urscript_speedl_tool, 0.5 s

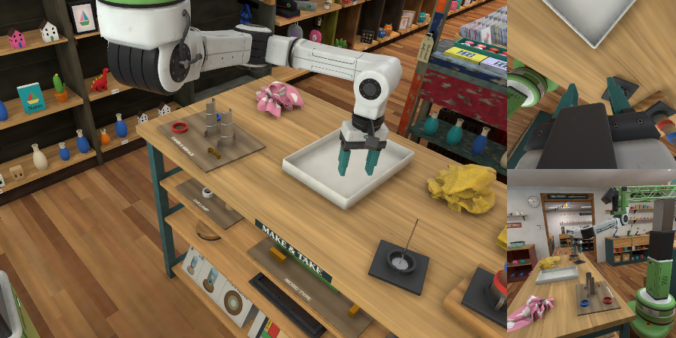R 268 576 766, 0 100 0, 100 0 8, 56. Base. Camera 757, 2 61 79, 100 -4 0

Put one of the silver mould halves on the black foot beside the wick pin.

speedl(in_tool([0.188, -0.147, 0.000, -0.01, -0.01, -0.37]), a=5)
rq_move(102)
set_base([0.000, 0.000, 0.000])
